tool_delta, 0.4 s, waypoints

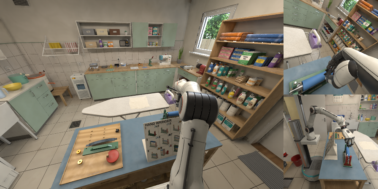R 360 572 739, -2 100 0, 66 2 75, 19, tips 22 47 176, 33 87 178, 9 87 178, -14 60 79, -31 60 73. Base. Camera 816, 0 53 85, 100 0 0

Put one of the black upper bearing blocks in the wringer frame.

R446563506499498552486t501513497i499494498m500494498r500500500l501500500 B500500500
